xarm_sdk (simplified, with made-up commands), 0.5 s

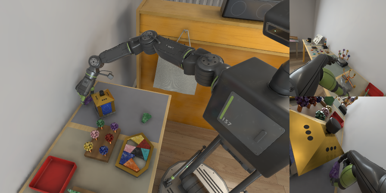R 439 -627 37, 10 -15 -98, 85 53 1, 32, tips 15 15 124, 15 79 125, 7 44 64, -9 41 58, -21 40 52. L 462 134 345, 49 -68 -55, -87 -44 -24, 96, tips 15 12 123, 21 -106 124, 4 -106 125, -13 -107 122, -28 -104 102. Base. Camera 529 94 755, -38 -58 -72, -85 52 3
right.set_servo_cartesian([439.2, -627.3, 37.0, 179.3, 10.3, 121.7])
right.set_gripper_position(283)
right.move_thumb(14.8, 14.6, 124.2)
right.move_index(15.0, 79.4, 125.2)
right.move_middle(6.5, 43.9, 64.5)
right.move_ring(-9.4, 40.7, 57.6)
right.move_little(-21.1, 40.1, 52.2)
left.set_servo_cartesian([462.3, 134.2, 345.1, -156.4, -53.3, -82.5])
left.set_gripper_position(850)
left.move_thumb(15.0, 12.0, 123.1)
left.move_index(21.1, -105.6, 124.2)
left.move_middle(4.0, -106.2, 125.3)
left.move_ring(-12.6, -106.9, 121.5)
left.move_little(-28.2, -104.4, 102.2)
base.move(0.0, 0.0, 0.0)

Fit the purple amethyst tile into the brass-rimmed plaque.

right.set_servo_cartesian([436.3, -615.8, 137.0, 179.5, 9.9, 138.8])
right.set_gripper_position(153)
right.move_thumb(15.4, 28.5, 122.4)
right.move_index(16.4, 64.5, 123.3)
right.move_middle(6.5, 45.0, 62.8)
right.move_ring(-10.4, 42.6, 56.1)
right.move_little(-21.1, 41.0, 51.7)
left.set_servo_cartesian([461.9, 134.6, 345.1, -156.3, -53.3, -82.6])
